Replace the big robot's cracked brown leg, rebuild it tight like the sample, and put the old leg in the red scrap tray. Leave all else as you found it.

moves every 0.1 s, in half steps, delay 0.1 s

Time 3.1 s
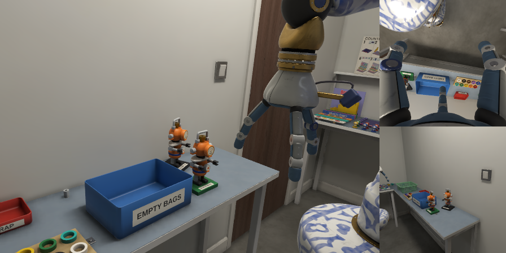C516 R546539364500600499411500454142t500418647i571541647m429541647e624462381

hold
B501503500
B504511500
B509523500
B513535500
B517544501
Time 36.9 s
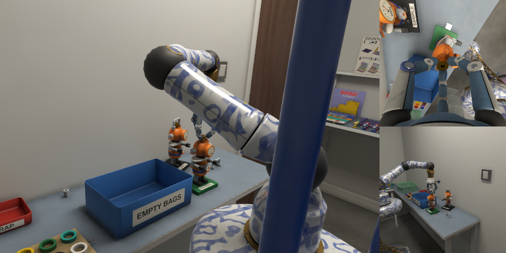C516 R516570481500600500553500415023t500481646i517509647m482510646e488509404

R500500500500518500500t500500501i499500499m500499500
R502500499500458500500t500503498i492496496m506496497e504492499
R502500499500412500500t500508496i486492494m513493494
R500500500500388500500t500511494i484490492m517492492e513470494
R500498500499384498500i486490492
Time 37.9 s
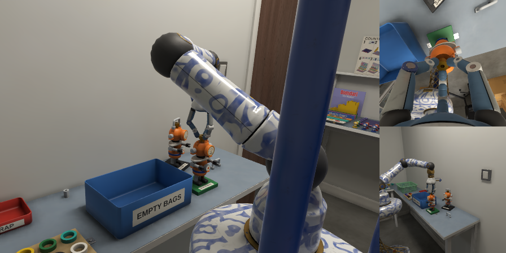C516 R515570481500600500600500505019t500483646i514509646m484509646e493500403

R500500500499386498500e527466499
R500500500499386498500
R502500499500384500500e530468499
R502500499498384501500i488490493m514494493
R502500499499384498500
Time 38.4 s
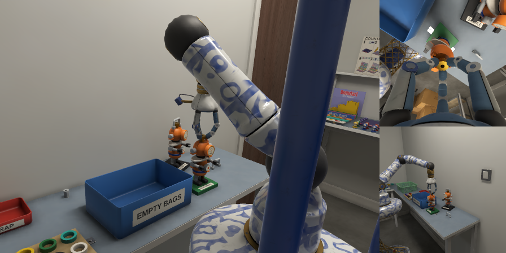C516 R515570481500600500546500589019t500483646i515509646m484509646e500491402

R503500500499384498500e532472502
R503500500499384498500
R500500500497386500500
R500500500498386501500e534478504
R501502502500384500500
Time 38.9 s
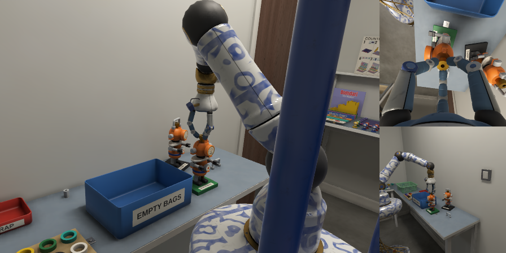C516 R515570481500600500447500585019t500483646i516508646m485510646e510483403

R502502499500384500500
R502502499499384498500e532482505
R500502500499384498500
R500502500499386498500
R500502500498386501500e528490506
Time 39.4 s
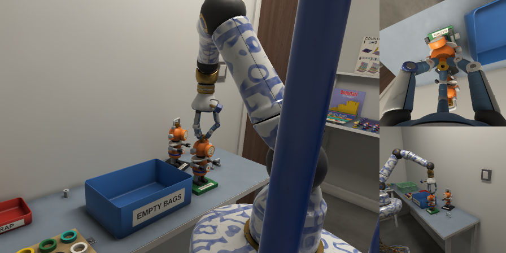C516 R515570481500600500400500496019t500483646i515508646m485510646e518478405

R500502500498384501500
R500502500500384500500
R500502500500384500500
R500502500500392500500m513492493e519494505
R500502500500432500500
